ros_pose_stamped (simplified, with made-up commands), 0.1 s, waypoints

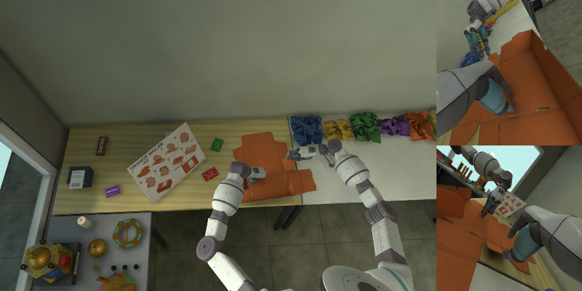R 854 -185 867, 19 51 -84, 14 83 54, 18, tips 20 30 154, 23 83 155, 8 54 93. L 774 57 824, 0 0 -100, -16 99 0, 10, tips 22 -36 153, 23 -79 155, 8 -55 93. Base. Camera 130 401 2578, 47 -8 -88, -20 -98 -1
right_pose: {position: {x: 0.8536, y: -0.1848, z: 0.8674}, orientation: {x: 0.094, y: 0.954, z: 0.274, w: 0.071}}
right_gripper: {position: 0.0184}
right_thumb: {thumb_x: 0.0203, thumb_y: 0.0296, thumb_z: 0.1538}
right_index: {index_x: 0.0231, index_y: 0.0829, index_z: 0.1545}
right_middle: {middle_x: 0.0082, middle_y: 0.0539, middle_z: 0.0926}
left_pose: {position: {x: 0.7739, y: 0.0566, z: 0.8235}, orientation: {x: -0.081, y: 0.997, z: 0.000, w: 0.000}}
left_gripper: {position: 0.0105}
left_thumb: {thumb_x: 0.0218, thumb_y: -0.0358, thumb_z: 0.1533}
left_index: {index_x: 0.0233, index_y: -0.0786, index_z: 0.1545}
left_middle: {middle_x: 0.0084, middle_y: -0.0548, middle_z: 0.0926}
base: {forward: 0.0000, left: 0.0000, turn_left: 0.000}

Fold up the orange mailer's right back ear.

right_pose: {position: {x: 0.8550, y: -0.1641, z: 0.8815}, orientation: {x: 0.094, y: 0.953, z: 0.281, w: 0.069}}
right_gripper: {position: 0.0030}
right_thumb: {thumb_x: 0.0253, thumb_y: 0.0455, thumb_z: 0.1508}
right_index: {index_x: 0.0229, index_y: 0.0833, index_z: 0.1546}
right_middle: {middle_x: 0.0085, middle_y: 0.0538, middle_z: 0.0919}
left_pose: {position: {x: 0.7735, y: 0.0574, z: 0.8114}, orientation: {x: -0.085, y: 0.996, z: 0.003, w: 0.000}}
left_gripper: {position: 0.0172}
left_thumb: {thumb_x: 0.0208, thumb_y: -0.0348, thumb_z: 0.1533}
left_index: {index_x: 0.0214, index_y: -0.0889, index_z: 0.1565}
left_middle: {middle_x: 0.0084, middle_y: -0.0540, middle_z: 0.0925}
base: {forward: 0.0002, left: 0.0005, turn_left: 0.000}
